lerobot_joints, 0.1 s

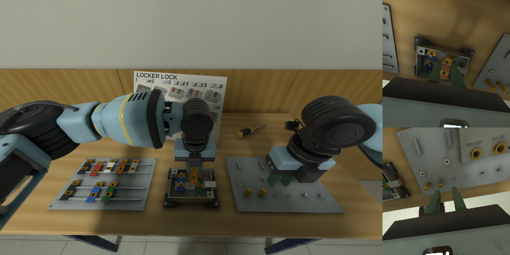R joints 135 59 -98 131 100 -89 71, 383 -242 103, 0 0 -100, 1 -100 0, 29. L joints 121 13 -90 100 92 -91 87, 443 -9 67, 0 1 -100, -1 -100 -1, 23. Torso joints 382. Base. Head 0 40. Camera 208 0 444, 77 0 -64, 0 -100 0
{"right_j1.pos": 134.9, "right_j2.pos": 59.4, "right_j3.pos": -98.4, "right_j4.pos": 131.5, "right_j5.pos": 99.7, "right_j6.pos": -88.7, "right_j7.pos": 70.8, "right_grip.pos": 26, "left_j1.pos": 120.9, "left_j2.pos": 12.5, "left_j3.pos": -90.1, "left_j4.pos": 100.1, "left_j5.pos": 91.9, "left_j6.pos": -90.5, "left_j7.pos": 87.0, "left_grip.pos": 21, "t1.pos": 381.8, "forward.pos": 0.0, "left.pos": 0.0, "turn_left.pos": 0.0, "pan.pos": 0.1, "tilt.pos": 40.0}

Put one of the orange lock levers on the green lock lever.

{"right_j1.pos": 134.9, "right_j2.pos": 59.4, "right_j3.pos": -98.4, "right_j4.pos": 131.5, "right_j5.pos": 99.7, "right_j6.pos": -88.7, "right_j7.pos": 70.8, "right_grip.pos": 26, "left_j1.pos": 120.0, "left_j2.pos": 10.4, "left_j3.pos": -90.4, "left_j4.pos": 98.9, "left_j5.pos": 91.1, "left_j6.pos": -89.9, "left_j7.pos": 88.0, "left_grip.pos": 14, "t1.pos": 381.9, "forward.pos": -0.1, "left.pos": -0.1, "turn_left.pos": 0.0, "pan.pos": 0.1, "tilt.pos": 40.1}
